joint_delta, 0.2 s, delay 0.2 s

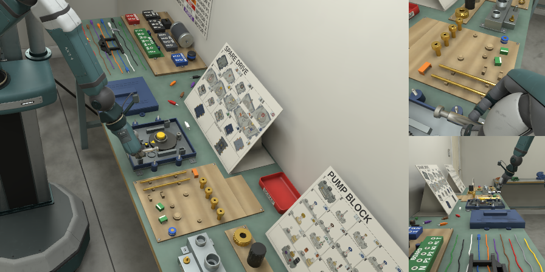R joints -49 33 120 -4 63, 377 424 78, -29 49 -82, 94 0 -33, 1, tips 16 35 124, 16 58 125, 7 45 63. Torso joints 677. Base. Camera 1366 91 1109, -65 36 -67, 39 91 12

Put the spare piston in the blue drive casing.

R427485561492572499t502513496i503486495m500500500 B500500500
